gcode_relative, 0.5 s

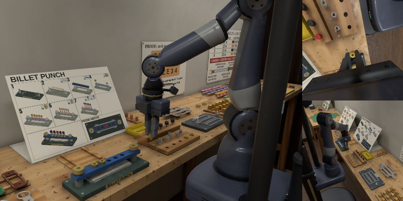R 290 189 93, 0 -1 -100, -100 -2 0, 17. Base. Camera -239 779 413, 65 -72 -26, -74 -68 3

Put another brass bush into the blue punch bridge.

G91 G1 X6.1 Y118.3 Z14.4 A0.0 B0.0 C0.0 S0.0
